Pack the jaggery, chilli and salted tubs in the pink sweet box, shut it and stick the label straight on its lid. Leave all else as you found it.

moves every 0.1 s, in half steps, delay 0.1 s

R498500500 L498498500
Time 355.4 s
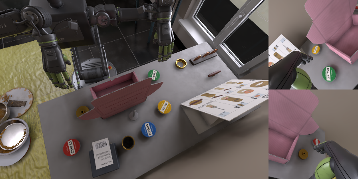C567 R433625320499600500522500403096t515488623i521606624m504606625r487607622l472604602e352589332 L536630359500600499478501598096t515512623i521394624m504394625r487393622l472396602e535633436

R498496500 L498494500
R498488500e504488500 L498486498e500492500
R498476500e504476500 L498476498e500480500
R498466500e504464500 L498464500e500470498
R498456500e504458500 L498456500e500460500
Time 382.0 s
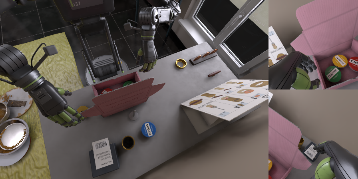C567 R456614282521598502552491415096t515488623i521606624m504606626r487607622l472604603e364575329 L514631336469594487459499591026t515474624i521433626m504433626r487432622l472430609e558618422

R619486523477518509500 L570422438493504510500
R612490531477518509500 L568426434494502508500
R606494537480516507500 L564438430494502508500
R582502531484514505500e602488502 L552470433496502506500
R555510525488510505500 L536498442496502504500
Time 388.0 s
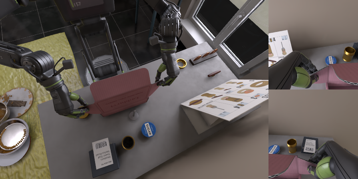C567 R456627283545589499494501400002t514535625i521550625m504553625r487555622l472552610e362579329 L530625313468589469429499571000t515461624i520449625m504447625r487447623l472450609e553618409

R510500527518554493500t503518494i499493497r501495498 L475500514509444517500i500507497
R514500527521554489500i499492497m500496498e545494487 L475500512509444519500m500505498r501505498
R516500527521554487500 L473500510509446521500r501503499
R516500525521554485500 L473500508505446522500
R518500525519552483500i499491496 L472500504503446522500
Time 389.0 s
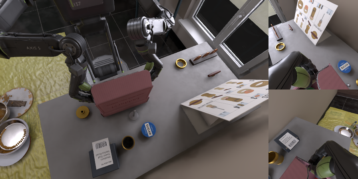C567 R463627293551582472418535454000t514537624i520551625m504553624r487553622l472550609e386580324 L518625315480582446409465480000t516462625i521448625m504447625r488449622l473451609e544608392

R519500509502530494500t502514495i500492497m501498499r500499500e548568501 L486498497498468504500t501484495i500506498m500504499r500501499e499450480
R504500504502502496500t501506499i500497499m500499500e510570503 L498496500498498504500t500494498i500502499m500502499r500501500e516466503
R486500497502468500500t500499500i500501500m500501500r500501500l500501500e466532502 L514496505500532502500t500501500i500499500m500499500r500499500l500499500
R478498493500448502500t500497500i500503500m499503500r500503500l500503500 L521496509502552500500t500503500i500497500m500497500r500497500l500497500
R479498491498444504500t500496499i500505500m500505500r500505500l500505500 L524496507502558498500t500504499i500495500m500495500r500495500l500495500
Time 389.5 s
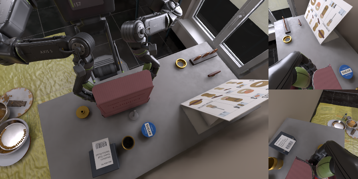C567 R464627293551581473419536455003t514535625i520552625m504554624r487554622l472550609e384590325 L518625315480582446409464479003t515464625i521447625m504447625r488448622l473450609e550600395

R479498489498442506500t501491500i500514500m500510501r499514501l500518500 L526498504500558496500t500509499i500489500m500489500r500490500l499482501
R481498485498442506500t501494500i500514500r500513500l499513500 L526498502500556494500t500506500i500488500m500488500l500485500
R483498483496446506500t501497500i501509500r501509499l500509500 L524498499500554494500i500492500m500492500
R483494483494450506500t500498500i501504500m500504500l501505500e457492509 L522494497498550494500t500503500i500496500m500496500r500492500l500494499e524490536
R479480491496468504500t500496500i501504500m500506500r501503499l501507500 L522480505498532496500t500505500i500496500m500496500r500491500l500494500
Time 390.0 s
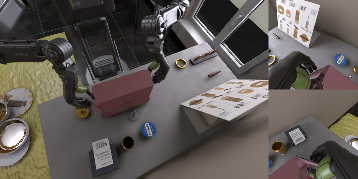C567 R459627290555584499451531419022t515528624i521566625m504564625r487568622l472566610e369589327 L524625315460584463409469527023t515472625i521434625m504434625r488438622l473433609e558599406

R472462496498486500500i500503500m500505500r500501500l500505500 L521462515498514500500r500493500
R472460500497484492500t500488500i500512500m500513500r500511500l500513500 L521458519494516504500t500512500i500488500m500488500r500488500l500488500
R472466496493470486500 L521464515486530507500r500490500l500490500
R478482493491458481500 L522480507479544511500t500508500l500492500
R483494487489450477500 L522494501475552510500
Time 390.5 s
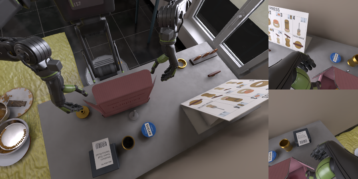C567 R453619288559580509474529408047t515517624i521578625m504578625r488579621l472581610e357589331 L530617318450580468419470551047t515484624i521422625m504422625r488422622l472420609e563597417

R485504481490446475500 L522504495475554512500
R486510475490444475500 L522508493473554512500
R488516473488444473500 L521516489473556512500
R492520473488446473500 L519522487471556510500
R495524476488446475500 L515524485471554510500
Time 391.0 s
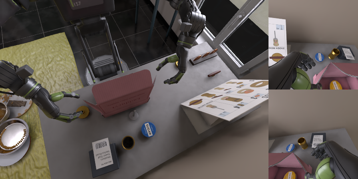C567 R450621283566567534528520406050t515515624i521579625m504579625r488580621l473582610e350597335 L535620317428567482459480589050t515486624i521421625m504420625r488420622l472418609e563605422

R501526480488446475500 L513524485473554510500
R505528484488448475500 L511524485475552510500
R505528486487450477500 L509524485475548510500
R502518494491466485500 L505516490484532507500
L500504498492514502500
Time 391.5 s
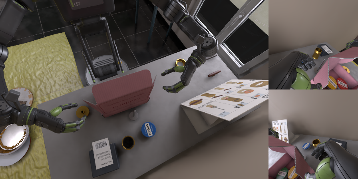C567 R451628278558558557570500429050t515515624i521579625m504579625r488580621l473582610e366607331 L538627312418558504504500600050t515486624i521421625m504420625r488420622l472418609e554609405

hold
hold
hold
R500500500500500500500
hold
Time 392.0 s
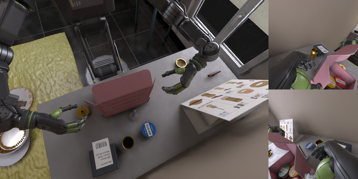C567 R450628278557558558572499430050t515515624i521579625m504579625r488580621l473582610e366607331 L538627313419558505507502600050t515486624i521421625m504420625r488420622l472418609e554609405

hold
hold
L500498504
hold
hold
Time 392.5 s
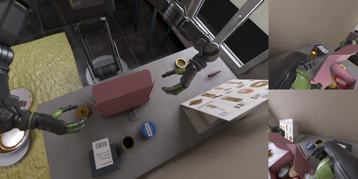C567 R450628278557558558572499431050t515515624i521579625m504579625r488580621l473582610e366607331 L538627313419558505507501600050t515486624i521421625m504420625r488420622l472418609e554609405

R517498509
R537498518498500498500 L494498502
R547500525 L478502497
R545498523498500500500e514500495 L460506494
R543498521e514496495 L451504489
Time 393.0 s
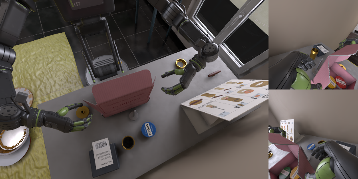C567 R458629282558558558572498431050t515515624i521579625m504579625r488580621l473582610e368609331 L535628312419558505507502600050t515486624i521421625m504420625r488420622l472418609e553611405

R543496521 L451502489498498498500
R542498527496500498500t501499500 L451500489e496508500
R540498531492500496500 L450502491496500498500e496508500
R532502536484500495500 L450500497490500497500
R519506541476500493500 L451504507482500493500
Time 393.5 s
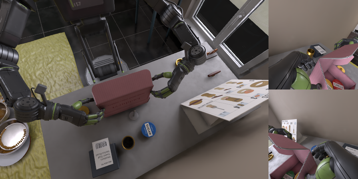C567 R469629288558560555572494431051t514513624i521579625m504579625r488580621l473582610e369610331 L522629308420559503507504600051t514487624i521421625m504420625r488420622l472418609e552614406

R503512548467500488500t501501500 L458508523471500488500
R491516550461500484500t502501500 L467514540463500486500t501498500
R485520549457498483500 L475520547457502483500
R483524545455496485500t502498500i500503500m500503500r500503500l500503500 L479524547455504481500t501501500i500497500m500497500r500497500l500497500
R484528539455492489500 L483530543457506479500t501502500
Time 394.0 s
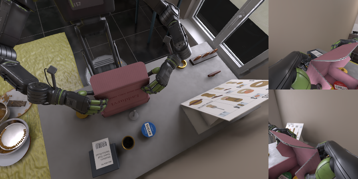C567 R468633299566567534570462439051t515514624i521581625m504580625r488580621l473582610e356619340 L514632316427567483510534593051t515486624i521421625m504420625r488420622l472418609e554625422

R486532533456486493500t501497500 L486532539459512477500
R486528525458480501500e493524520 L490530533466520474500t501502500
R485524519459476508500t500496500i500503500m500503500r500503500l500503500e500510508 L494526528472526468500t501504500i500497501m500497500r500496500l500497500
R483520515461474512500t499497500e500500502 L499522522476528464500t501504500
R485522515461474514500 L501522522478526463500i500498501
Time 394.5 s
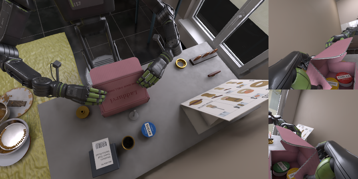C567 R464641305563576516577443471062t516508624i521586625m504584625r488584621l472587610e353624345 L512640324441575470535557575061t516492624i521414625m504416625r488416622l472413609e552631429

R485522513459478515500 L501522522480524461500
R485522515459480515500t499501500 L501524522479522459500t499500500i499502500
R487522515457484515500i500498501 L499526520477520458500t499499500i499504500
R489524515455486515500i500497501 L499528520477516458500e509492517
R491524513455488515500t500501500i500496500 L497526518477514458500i500506500
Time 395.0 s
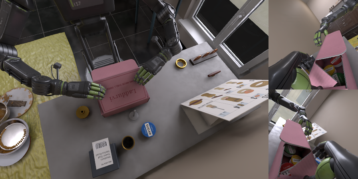C567 R460647308551586494586450507064t515507624i521588626m503585625r488586621l472588610e351623346 L513647329465586462568551553064t515492624i520411626m504415625r488414622l472412609e554629432

R495518512463490514500i500496500 L499520514482512463500
R500492496497494512500 L504496498505506486500i501506499
R503466478529500512500i500499500 L513466483529498510500i501506499
R506452468547504511500i500501500 L516450471541494523500i501505499
R506450466552504509500 L518448469544494527500i500502500
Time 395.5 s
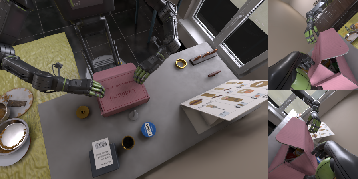C567 R459647306540591493591461515062t515508624i521584626m504585625r488586621l472588610e356619340 L515646329475591468577539550061t515492624i521417625m504415625r488414622l472412609e555625425

R504450462550506509500 L522450469544494527500i500500501
R503452458549506511500 L526452468544494527500i500497501
R501458452549508511500 L532454464543492525500
R501456452545512513500t500494500i500506500m500506500r500506500l500505498 L534460462541488523500t500495500i500505500m500505500r500505500l500505500
R506450466531522520500t500493500i500507500m500507500r500507500l500506498e536448472 L531478460531476518500i500505500
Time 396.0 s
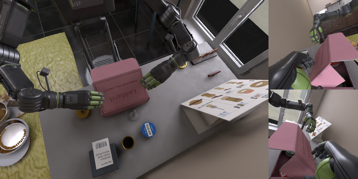C567 R460635296532588534595469493062t515508624i521585626m503585625r488586621l472588610e372611331 L522634320453588504565531569061t515492624i521416626m504415625r488414622l472412609e551613404

R513440487514532527500r500506500 L523498459521462511500t500495500i500505500m500505500r500505500
R519434511504538532500 L517518457516454507500t500496500i500505500m500505500r500505500l500504500
R530436528502540534500 L511530453516450505500t500496500i500505500m500505500r500505500l500504500
R540448535500540532500 L507540450516450505500t500496500i500505500m500505500r500505500l500504500e492512498
R550460541502538532500 L505546448514450505500t500496500i500505500m500505500r500505500l500504500e492512498
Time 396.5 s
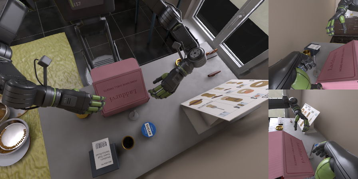C567 R465620296519591536592497460075t515501624i521592626m503592625r488593621l472594608e373595327 L526637307443582502531520593045t515485624i521425626m504424625r488423622l472420609e549614402

R555474546502538532500 L503550454514450505500t500496500i500506500m500505500r500505500l500504500
R559484548502540532500 L496554460514450505500t500496500i500505500m500505500r500505500l500504500
R561494550502540534500 L492562467514450505500t500496500i500506500m500505500r500505500l500504500
R561498550502540534500 L490566473514452505500t500496500i500506500m500505500r500505500l500505500
R561502548502540532500 L489564479512454505500t500496500i500506500m500505500r500505500l500505500
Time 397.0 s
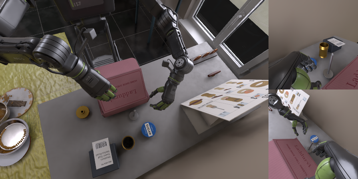C567 R480615308501594533569523431075t515501624i521592626m503592625r488593621l472594608e391582324 L526652295441579486486507599032t515479624i521433626m504431625r488430622l472426609e547619402

R561502546502540532500e611460515 L487556483510460503500t500495500i500506500m500505500r500506500l500505500
R557502544500536530500e611462523 L491532491506476502500t500495500i500506500m500505500r500506500l500505500
R548502539500532526500e598470528 Lt500495500i500506500m500505500r500506500l501506500
R527500524501518516500 L498498502t500495500i500506500m500505500r500506500l501506500
R507498510500506506500 Lt500495500i500506500m500505500r500506500l500506500
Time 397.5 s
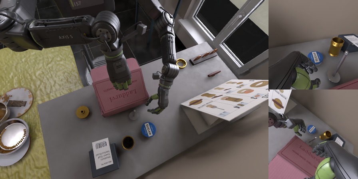C567 R495617319487592536534538414075t515501624i521592626m503592625r488593621l472594608e416573330 L524662291442578477464500593016t515472624i521442626m504439625r488439622l472435609e545622403

Lt500495500i500506500m500505500r500506500l500506500
R494500500 Lt500495500m500505500r500506500l500506500
Lt500495500i500503499m500505500r500505500l500506500
Lt499495500m500505500l500506500
L500496504t499495500
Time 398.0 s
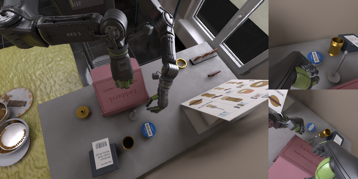C567 R495617319486592536533538414075t515501624i521592626m503592625r488593621l472594608e416573330 L524662291442579478464500593001t516465625i521450625m504447626r488448622l472444610e545622403

Lt500494500
R496498502 Lt500494500
Lt501495498i500503499m500501499
Lt501490496i499506498m500503499
Lm500503499
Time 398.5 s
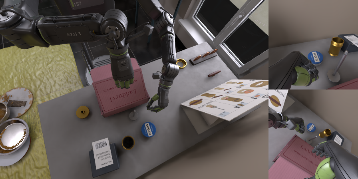C567 R495617319486592536533538414075t515501624i521592626m503592625r488593621l472594608e416573330 L524662292442579478464500593000t515459624i521449625m504450625r488449622l472447610e546622403

R493508512494500498500 L496496508t500497499i500503499m500501500
R484526529482500493500 L489496515t501497499i500503499
R477542543471500488500 L487498521
R475548549467500486500 L485498521
R477548547465500486500 L487498517502500500500
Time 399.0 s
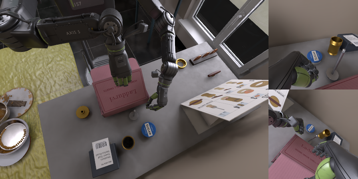C567 R492624325492597521535522409075t515501624i521592626m503592625r488593621l472594608e409576327 L522662295442579477464500593000t515459624i521449626m504451625r488449622l472447610e547623406

R482544537461500486500
R489538523459500485500
R495532512457500485500e508510500
R498530500459500485500e516512503
R500530492461500486500e516522503 L498496502
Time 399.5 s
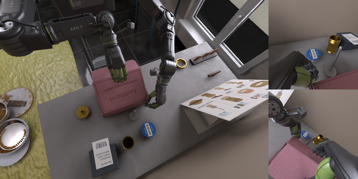C567 R489635330506598484536482408077t515500624i521592626m503592625r488593621l472594608e409580327 L521662296442579478464499593000t515459624i521449626m504451625r488449622l472448610e548623407

R503534486471500488500t500501501i500501500m501502500r500501500l500501500e516526503
R505538480486500495500e508524502
R508534474t501503501e502516500
R508534472506500502500t501506501 Lt500498499e502498498
R506532474512500505500t501506501m500499500r500495500l500497501 Li500503499
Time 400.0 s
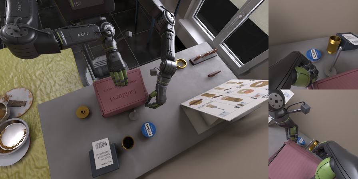C567 R492644325512594469534466412083t514495624i521593626m504594625r488593621l472593608e411585327 L522662296442579478464500593000t515458624i521449626m504451625r488449622l472448610e548623407

R503532478518500505500t501511501i500497500m500497500
R500532492518500505500
R494530508514502505500
R491522513514502505500t501507501m499500500
R493512512521500509500t501504501i500501500m499500501r500503500l499505498
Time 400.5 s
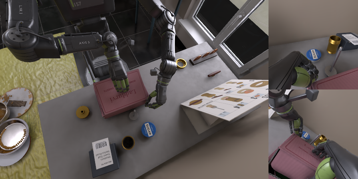C567 R492652324508598481535480409080t514499624i521592625m505594625r488589621l473588610e410589327 L522661296442579478464499593000t515458624i522449626m504450625r488449622l472448610e548622407

R496502506527500510500t501499500i500503500m499502500r500507500l500507497
R494500504529500510500t501498500i500504500r500509500l499510496
R494504506527500510500t501494500i500507500m500504501r500509500l500507497
R494506508523500509500i500506500m500504501l499507497e500498500
R494510508520500507500t500495500i500506500m500506501r500505500l499507497e500498500
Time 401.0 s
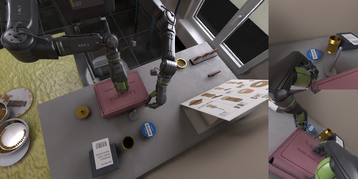C567 R491652326499600502536502407090t515495624i521600625m504600625r487599622l473594607e409588327 L522661296442579478464499593000t515458624i522449626m504450625r488449622l472448610e548622407

R496512508514500505500i500502500
R496516506m500504501l499506497
R496516506m499503500r500501500
R496514504m499502500
hold
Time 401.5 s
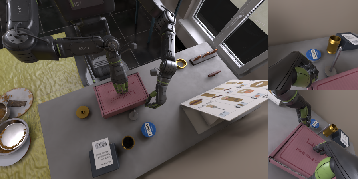C567 R491655327497600508536509407096t515491624i521603625m504604625r487603622l472601604e409589327 L522661296442579478464499593000t515458624i522449626m504450625r488449622l472448610e548622407

Rm499501501
hold
Rm500500501
R496494502 L506488498498502496500t500501500i499500500m500498500r500498500l500497500
R496468502 L522468495498510492500t500512501i501488501m500491500r499487501l498490501
R489450485496500498500t500513500i500489500m500489500r500488500l500490504 L528452500497524486500t500523501i500478501m500479501r500477500l499480501
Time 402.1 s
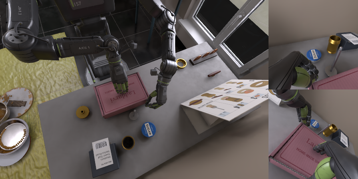C567 R490653327496600509536509407096t515491624i521603625m504604626r487603622l472601604e409588327 L524659296444580480467501594000t515461624i521446626m504448625r487445622l472444610e549620406

R475450458479498491500 L513450511495542476500t500525500i500477500m500476500r500474500l501479500
R462466432471498486500t500511500i500489500m500490500r500489500l500489504 L494456526496554468500t500518500i499482499m500483500r501484499l501483499
R455482413473498488500t500510500i500490500m500489500r500488500l500487501e438490492 L480458537496558464500t500508500m500489500r500492499l501489499
R456492403475498490500t500513500i500488500m500488500r500488500e440494492 L471462544496558464500m500494500
R460494399477498491500t500513500i500490500m500488500r500488500e442502496 L469466548496558466500r500499500e504488496
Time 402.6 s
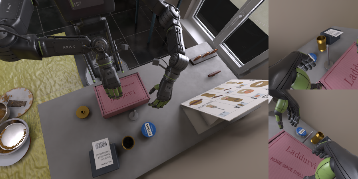C567 R482646307506599486538485409060t515510625i521584626m504586626r487583622l473579610e395584324 L524649303465594498515507599049t515486625i521421626m504422626r487420622l472419610e552613404

R462496401479498491500t500510500i500489500m500488500r500488500l500493499e448510499 L467472548496558466500e508474497
R462500399477498491500t500509500i500489500m500487500r500495500l500497500e452514501 L465476544496558466500e508464493
R460508401475498488500t500502499i500497499m500499499r500496500l500498500e460520502 L467478542496556466500
R460512401471498486500t500502500i500496500m500496500r500497500l500498500 L465478542498552468500
R460520403467498486500t500503499i500497499m500498499 L474482534499540476500
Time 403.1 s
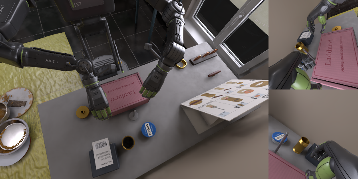C567 R473647279516592465537462415038t515521624i521573625m504575625r487573622l473574609e382589324 L517644315498600504563498578050t515486625i521421626m504420625r488420622l472419610e554607403

R460530409461496484500t501510498i500492499m500494499 L487486517499520488500
R461542423463496484500t500502500i500499500m500499500r500499500e481568513
R467544444467498486500t500506499i500497500m500499500
R478532465477498491500t500499500i500501500
R489516489488498495500t500497501i500502500
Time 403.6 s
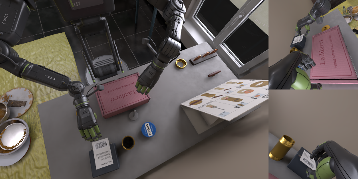C567 R465657259528576441533435432026t515528623i521567625m504570625r488571622l473573609e377604328 L515642317504600504569495572050t515486625i521421626m504420625r488420622l472419610e554605403

hold
R500496504
hold
hold
hold
hold
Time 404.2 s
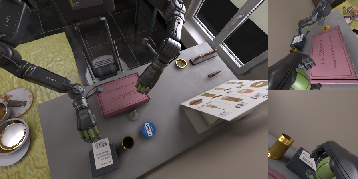C567 R465656259529574440532433433032t515524625i521570625m504570625r488571622l473573609e377605328 L515642317504600504569495572050t515486625i521421626m504420625r488420622l472419610e554605403

R500496502
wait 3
R505506486t500503499r500498500l500498500
R510514473t500508499i500498500m500499500r500495500l500495500
R512514473t500505500i500497500m500496500r500495500
R509508477i500496500r500494500l500495500
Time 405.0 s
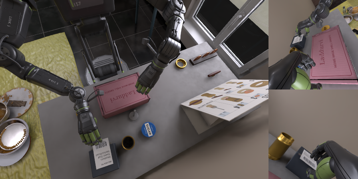C567 R467659254529574440532433433025t515529624i521568625m504569625r488567622l472569609e381607328 L515642317504600504569495572050t515486625i521421626m504420625r488420622l472419610e554605403

R507506478t500502500i500497500m500496500r500494500l500495500
R505504480t500503500i500496500m500496500r500494500l500495500
R503500488t500503500m500496500r500494500l500494500
Rt500503500i500496500m500496500r500494500l500494500
Rt500503500i500496500m500496500r500494500l500494500
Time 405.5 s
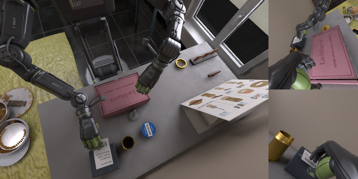C567 R468660250529574440532433433016t515532624i521563625m504562625r488558622l472560609e385608328 L515642317504600504569495572050t515486625i521421626m504420625r488420622l472419610e554605403

Rt500504500i500496500m500496500r500494500l500494500
Ri500496500m500496500r500495500l500494500
Rt499504500i500496500m500496500
R498498502t499504500i500496500m500496500r500499499
R498496502t499500500i500496500m500496500
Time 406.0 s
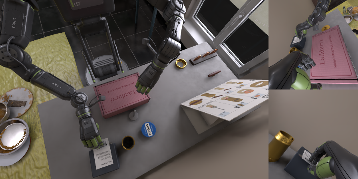C567 R468660250529574439532433433006t515536625i521557625m504556625r487553622l472553609e384608328 L516642317504600504569495572050t515486625i521421626m504420625r488420622l472419610e554605403

R498488500t500499500i500496500m499500500e504488496
R500476498t501506498i500499499m500499499l500501500
R500466498t501513496i500496498m500498499r500499500
R500458498t502518494i499494497m500496498r500498499
R500448502t501516494
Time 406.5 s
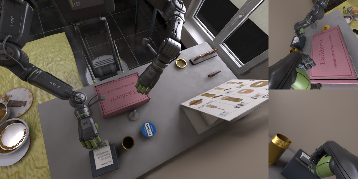C567 R468654249529574440532433433000t516542623i521555625m504554624r487551621l472553609e383604327 L515642317503600504569495572050t515486625i521421626m504420625r488420622l472419610e554605403

R498442508t501513495i499492497l500499500
R495434514t501510496m501496498e482458493
R497428522e482454493
R502432536498500498500e480464497
R509442553494500498500e484476499
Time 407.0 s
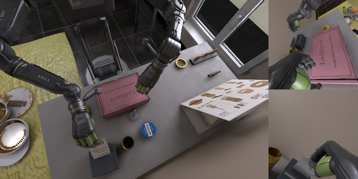C567 R468637254529574439532432433000t515544623i520555625m504554624r487550620l472552609e377594326 L515642317504600504569495572050t515486625i521421626m504420625r488420622l472419610e554605403

R520458571494500498500e492484500
R531476586494500498500e508500498
R534486590494500498500e514508499
R536490590496498498500e524508497
R538492591496498498500e528512498
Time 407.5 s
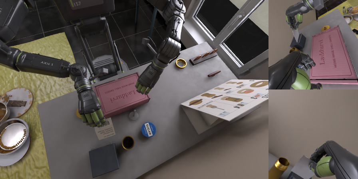C567 R476630275531570435530428437000t515544623i520555625m504554624r487550620l472552609e379593325 L515642317503600504569495572050t515486625i521421626m504420625r488420622l472419610e554605403

R537494588494500498500e536516498
R539494589494500498500e546518499
R538496591494500498500e550516499
R536498590496498498500e554516501
R537496588496498498500e556516503
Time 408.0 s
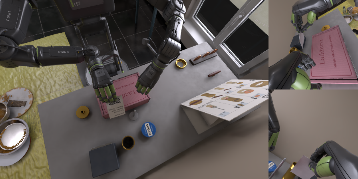C567 R486629299533566432529425441000t515544623i520555625m504554624r487550620l472552609e390597325 L516642317503600504569495572050t515486625i521421626m504420625r488420622l472419610e554605403

R531496578496500498500e558520508
R524496564e548514507
R514496539
hold
hold
